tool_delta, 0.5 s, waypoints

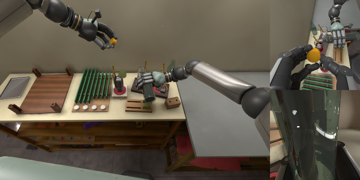R 17 539 448, -95 27 -13, -27 -96 -2, 0, tips 0 -7 141, 23 -1 142, 0 5 145, -23 -1 141. L -110 342 544, 71 67 23, 7 25 -97, 24, tips 0 18 144, 23 -15 146, 0 -24 146, -23 6 140. Base. Head 8 52. Camera 723, 0 79 61, 100 0 0

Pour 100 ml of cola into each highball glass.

R498490502501497491500t500523486i500492497m500486493r500493497 L500500500500500500485t500478490i500516493m500519493r500500500 B500500500 E501500
